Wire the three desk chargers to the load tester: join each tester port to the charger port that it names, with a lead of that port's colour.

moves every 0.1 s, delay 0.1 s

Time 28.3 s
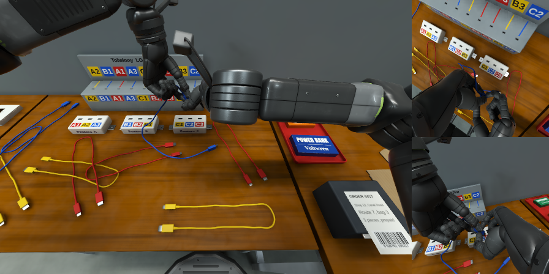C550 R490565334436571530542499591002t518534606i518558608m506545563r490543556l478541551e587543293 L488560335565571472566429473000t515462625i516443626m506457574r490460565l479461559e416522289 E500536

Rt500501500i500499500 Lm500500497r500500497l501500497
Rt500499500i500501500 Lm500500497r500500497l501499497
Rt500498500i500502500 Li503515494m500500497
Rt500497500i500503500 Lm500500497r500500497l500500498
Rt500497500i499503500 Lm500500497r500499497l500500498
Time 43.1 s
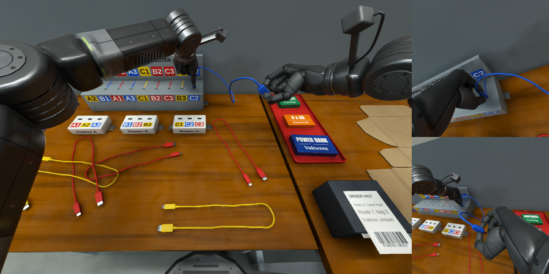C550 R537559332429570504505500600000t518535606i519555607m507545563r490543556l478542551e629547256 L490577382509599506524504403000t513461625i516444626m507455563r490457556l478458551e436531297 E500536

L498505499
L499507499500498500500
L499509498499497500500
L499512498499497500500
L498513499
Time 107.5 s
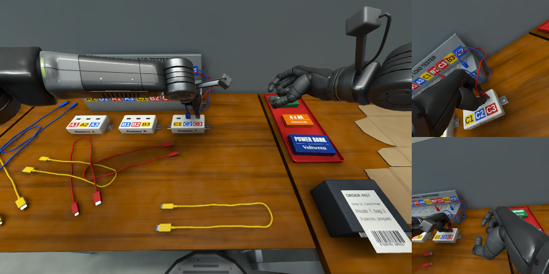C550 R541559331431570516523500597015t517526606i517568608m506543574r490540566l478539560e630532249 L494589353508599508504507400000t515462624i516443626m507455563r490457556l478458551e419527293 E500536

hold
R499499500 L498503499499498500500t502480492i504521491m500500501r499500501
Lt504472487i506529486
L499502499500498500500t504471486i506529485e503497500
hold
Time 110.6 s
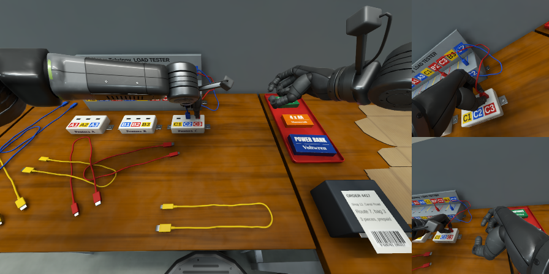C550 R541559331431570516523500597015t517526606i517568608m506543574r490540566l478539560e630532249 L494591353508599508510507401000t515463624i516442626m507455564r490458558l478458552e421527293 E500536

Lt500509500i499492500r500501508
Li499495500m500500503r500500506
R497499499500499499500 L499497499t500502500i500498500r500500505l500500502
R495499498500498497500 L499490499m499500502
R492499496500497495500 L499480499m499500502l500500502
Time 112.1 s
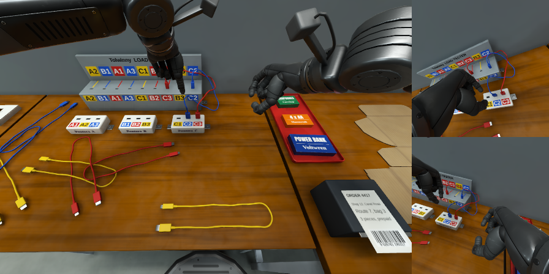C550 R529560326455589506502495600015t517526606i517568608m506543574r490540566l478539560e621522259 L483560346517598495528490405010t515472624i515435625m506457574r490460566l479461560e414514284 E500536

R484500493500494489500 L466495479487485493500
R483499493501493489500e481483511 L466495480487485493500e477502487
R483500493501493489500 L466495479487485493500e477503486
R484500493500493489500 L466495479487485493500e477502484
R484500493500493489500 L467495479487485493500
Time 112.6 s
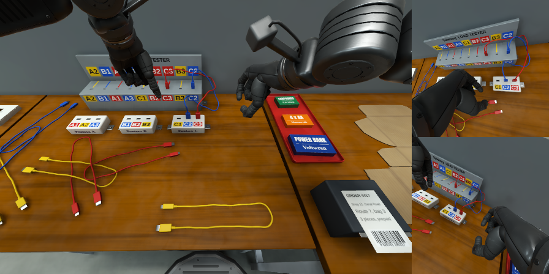C550 R522561324471596502491495599015t517526606i517568608m506543574r490540566l478539560e612514265 L467558336532593481548467419010t515472624i515435625m506457574r490460566l479461560e402515278 E500536

R484500493500493489500 L467495480487485493500
R484500493501494489500 L467495480488485493500
R484501493500494490500 L466495479488485493500
R485500494500494490500 L467495478487485493500
R487500494500494491500 L468495479487486493500
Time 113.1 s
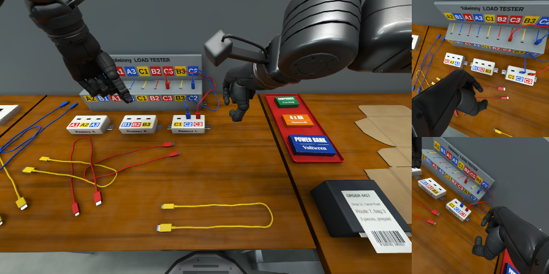C550 R515562321488599500479498598015t517526606i517568608m506543574r490540566l478539560e603508270 L452556326548583473561446442010t515472624i515435625m506457574r490460566l479461560e391519270 E500536

R489500494501495492500 L469495480487486493500
R491500495501496494500 L472496481489487494500
R494499497501497496500 L476496483491489495500e487505485
R496499498500498497500 L483497488493493497500
R499499498
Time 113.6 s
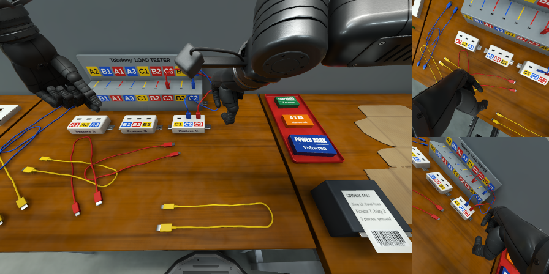C550 R511562319500600500472500596015t517526606i517568608m506543574r490540566l478539560e595504273 L439554317563572470564431467010t515472624i515435625m506457574r490460566l479461560e382523261 E500536

L499499498499499500500
L502499499
hold
hold
hold
R502499499
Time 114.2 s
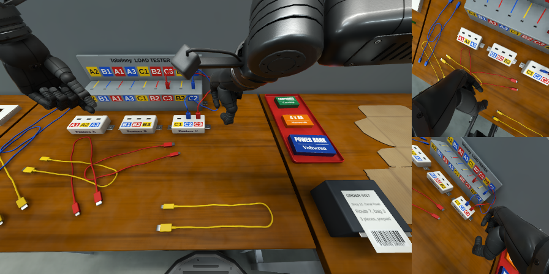C550 R511562319501600500472501596015t517526606i517568608m506543574r490540566l478539560e594504274 L438554317564571470564430469010t515472624i515435625m506457574r490460566l479461560e381523260 E500536

L502499499
R503499499
hold
hold
hold
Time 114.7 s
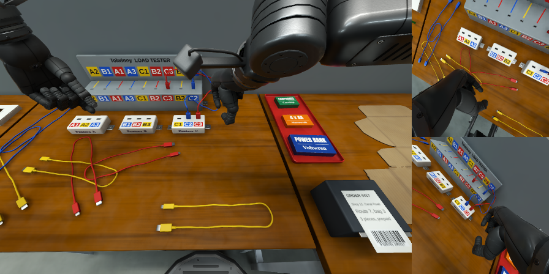C550 R511562319501600500472501596015t517526606i517568608m506543574r490540566l478539560e595504273 L438554317564571470564430469010t515472624i515435625m506457574r490460566l479461560e381523260 E500536

B500501500
B500508500
B500522500
L499499499 B500537499
R494499499 B499548499
B499553500
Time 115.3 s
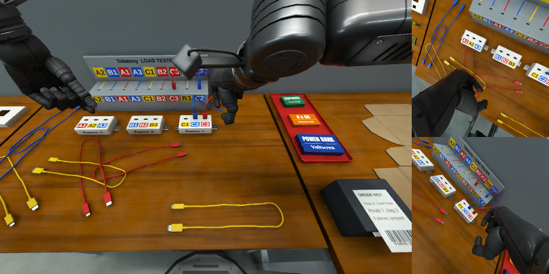C550 R511562319500600500472500596015t517526606i517568608m506543574r490540566l478539560e595504274 L437553317563571470564430469010t515472624i515435625m506457574r490460566l479461560e382523260 E500536

B499552500
R502499499 B500543500
B500531499
B500515500
hold
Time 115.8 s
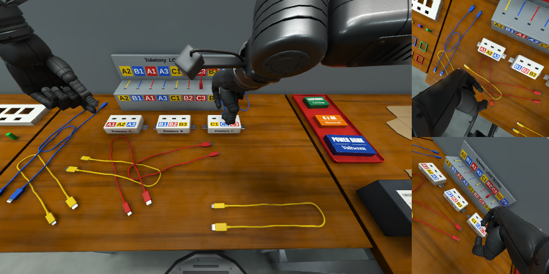C550 R512562319501600500472501596015t517526606i517568608m506543574r490540566l478539560e597504273 L439554317564571470564429469010t515472624i515435625m506457574r490460566l479461560e384523260 E500536

hold
hold
hold
hold
hold
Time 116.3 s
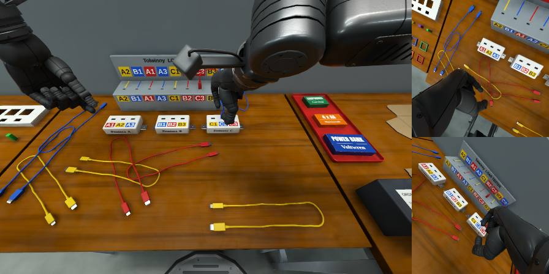C550 R511562319501600500472500596015t517526606i517568608m506543574r490540566l478539560e594504274 L438554317564571470564430469010t515472624i515435625m506457574r490460566l479461560e381523260 E500536

hold
hold
R501509499i500499500
R499521499t500503499i500497499r500501499l501500499 L502499500
R498536499t500502500i500498500r500501500l501500500
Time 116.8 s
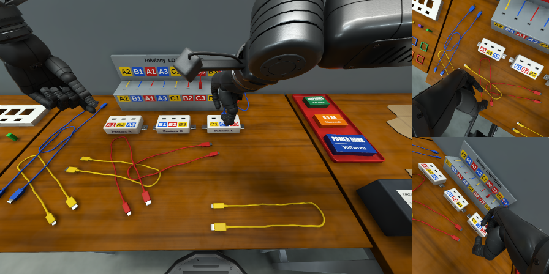C550 R511564319501600500472500596015t517526606i517568608m506543574r490540566l478539560e594505274 L438554317564571470564430469010t515472624i515435625m506457574r490460566l479461560e381523260 E500536

R498543499t500503499i500497499l500500499e496515514 L502499501
R499548498t501506499i501494498m500500497r500500498l500500498e496516515 L502498500
R499547498t500499500i500499500m500500501r500499500l500501500e494518516
R499544498t501503499i501497499m500500499r500500499l500500499e495519516 L502497499500500500500
R499540499500500501500t500498501i499503501m500500502r500500501l500500501e494520515 L502499500
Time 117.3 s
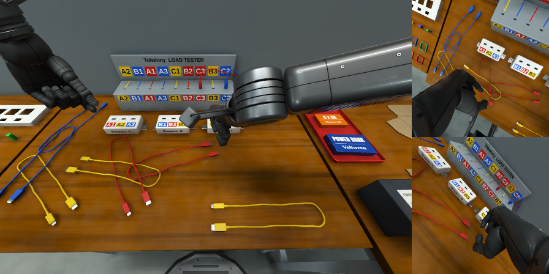C550 R510585319501600500472501596008t517530605i518563607m507543573r490540565l479539559e592511280 L439553317564571470564430469010t515472624i515435625m506457574r490460566l479461560e381523261 E500536

R500531499t500499501 L502499500
R500522499 L502499500
R500512499
R500505499
hold
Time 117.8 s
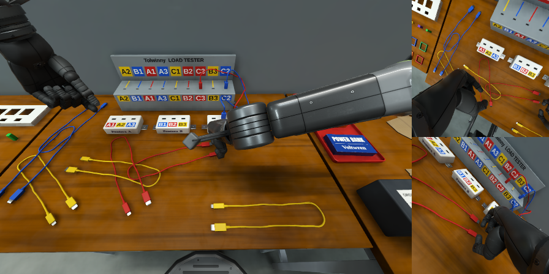C550 R510598319500600499472500596010t517529606i517565607m507543574r490540566l479539559e590519285 L439553317564571470564430469010t515472624i515435625m506457574r490460566l479461560e382523261 E500536

hold
hold
R501508500501498500500
R501516501501496500500
R501521501
R501518501500498500500
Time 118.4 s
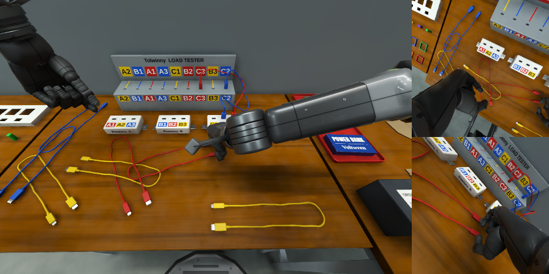C550 R510602319500600500469500595011t517529606i517565607m507543574r490540566l479539559e590521287 L439554318564571470564429470010t515472624i515435625m506457574r490460566l479461560e382523261 E500536

R501514499
R501512499e497507504
R501507499
hold
Ri500501501
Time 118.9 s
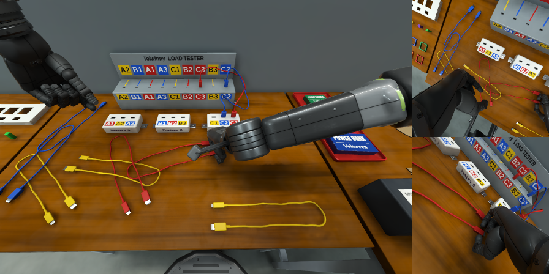C550 R510606319500600501468499595010t517529606i518565607m507543574r490540566l479539559e590524288 L439552317564571470564430470010t515472624i515435625m506457574r490460566l479461560e382523261 E500536

Rt500503500i500499501
Rt500505500i500497501
Ri500496501
Ri500496501
Ri500496500
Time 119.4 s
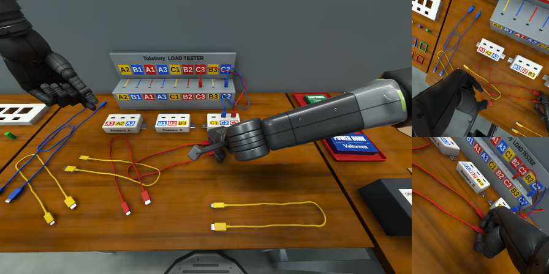C550 R510606319500600501468499595005t517533606i518562607m507543574r490540566l479539559e590524288 L439552317564571470564429470010t515472624i515435625m506457574r490460566l479461560e382523261 E500536

Rt500501500i500495500
Rt500502500
Rt500500499i500499499
Rt501504497i501496497m500500498r500500498l500500498
Rt501508496i501493496m500500497r500500497l501500497
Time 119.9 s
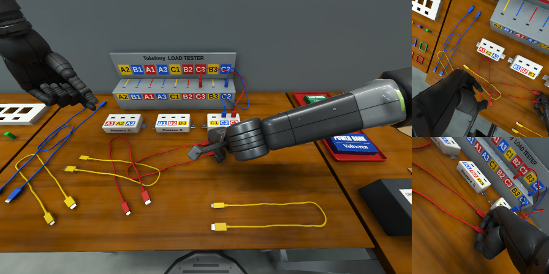C550 R510607319500600500468500595003t517534606i518559607m507543574r490540566l479539559e590524288 L439552317564571470564429470010t515472624i515435625m506457574r490460566l479461560e382523261 E500536

R501499498t501508496m500500497
R501496498t501509496i502491496m500500497r500500497l501501497
R501491499m500500497r500500497
R501484500m500500497l500500498
R500477500i501491496m500500497r500500497l500500498
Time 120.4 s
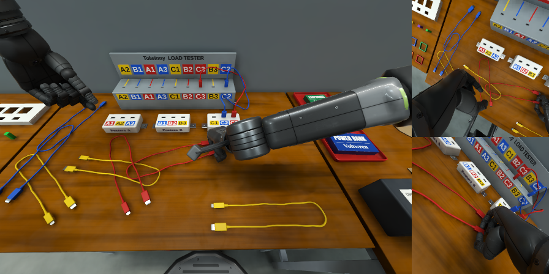C550 R510605318500600500468500595001t518535606i519559607m507543569r490540561l479540555e590524288 L439552317564571470564429470010t515472624i515435625m506457574r490460566l479461560e382523261 E500536

R499468500501501502500e504481490
R498460501501503504500m500500497r500501497l500501498 L503499499
R495462504501507509500 L509499499
R493471507500511513500i502491495m500500497l500501498 L517500500
R491477510500514515500m500501498r499501499l500501499 L526499502
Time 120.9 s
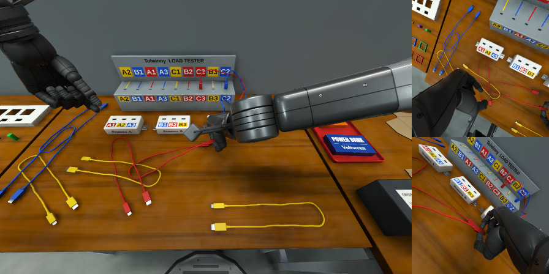C550 R508591321493600502474497596001t518534606i518558608m507544565r491541557l479541552e592518284 L441554318564571470564429469010t515472624i515435625m506457574r490460566l479461560e382523262 E500536

R490479510500514516500 L533498503
R489480509501514516500e501503501 L538498502
R490481508501514516500m500501499r500501499e499502501 L542498502
R489481508501514516500 L543499502
R489481508501514516500 L543499503e525489519
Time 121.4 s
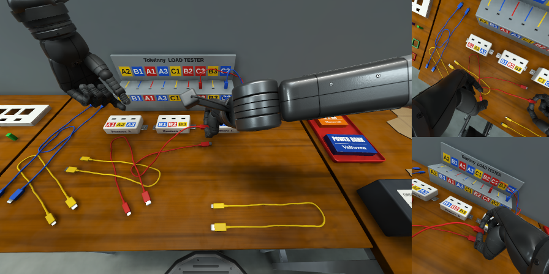C550 R502581325468595507498492600002t518535606i519558608m507545563r490542556l478541551e594519284 L457553319564571470564430470010t515472624i515435625m506457574r490460566l479461560e389519268 E500536

R489482508501514516500 L539501505e524492518
R489482508501514515500 L536501506e524493517
R489481508501514515500 L532503508499500499500e524497518
R489481508501514516500 L529504510e523499517
R489482508501513516500 L524507513e521500515
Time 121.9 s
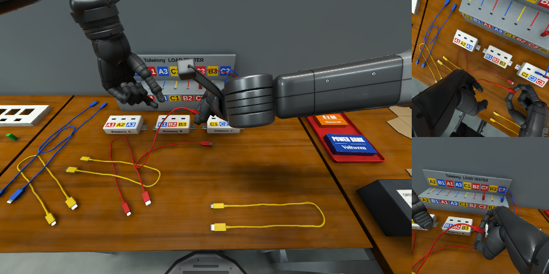C550 R495573330448584518523494597002t518535606i519558608m507545563r490542556l478541551e592520285 L475554322564571469564429470010t515472624i515435625m506457574r490460566l479461560e400516277 E500536

R490484508501513515500 L520507514
R491485506501511512500 L514506512
R493489504501509509500 L510505509
R496493502500505505500 L506502505
R498496500500502503500
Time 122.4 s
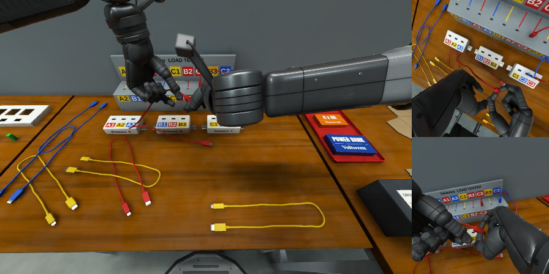C550 R490566334437571530542499591002t518535606i519558608m507545563r490542556l478541551e588522288 L482558328564570469564429470010t515472624i515435625m506457574r490460566l479461560e409516282 E500536

hold
hold
R500499499
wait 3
L504501503501497499500t500498500i500501500
Rt502507497i501492495r500501499 L507503508502494498500t500497499i500504499
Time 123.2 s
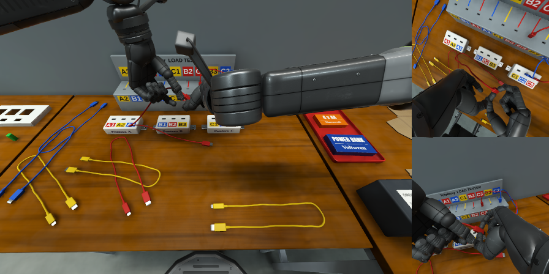C550 R490565334436570530542500591002t518535606i519558608m507545563r490542556l478541551e588522288 L483558328564570469564429470010t515472624i515435625m506457574r490460566l479461560e409516283 E500536

L509504511502493498500t500499500i500501500
Rt501506497i500493496 L509503511502495499500t500498500i500503500
L509502510501497500500t501494499i501506499m500500498r500499498l500500498
L508502508t500500501i500499500m500499500r500499500l500499500
Ri501494497 L505501505m500500501l500500501
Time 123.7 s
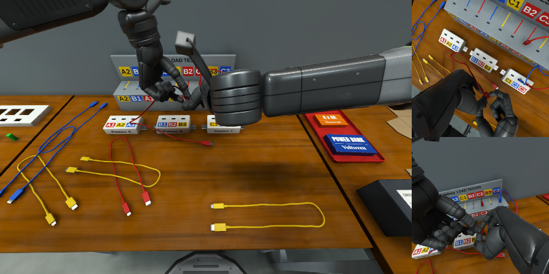C550 R490565334436570530542500591003t519534606i518558607m507545563r490543556l478541551e587522288 L487560334568570476565428474003t516467623i516441625m506457573r490460565l479461559e412517285 E500536

Li499496501r500500501l500500501
Lt500501500
Lt500496500i500502500
Rt500506498 Lt500493500i500505500
Lt500494500i501505500
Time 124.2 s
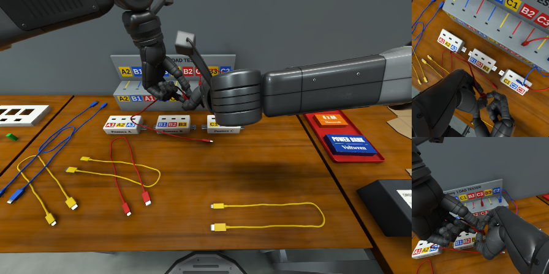C550 R490565334436570530542500591003t519534606i518558607m507545563r490543556l478541551e588522288 L488560335568570477565428474005t515468625i515438625m506457575r490459566l478461560e414517286 E500536

Lt500494500i501505500
Lt500499500i501506500
Li500504500
Lt500492498i500506498m500500499
Lt501486496i502511496m500500497r500500497l501500498
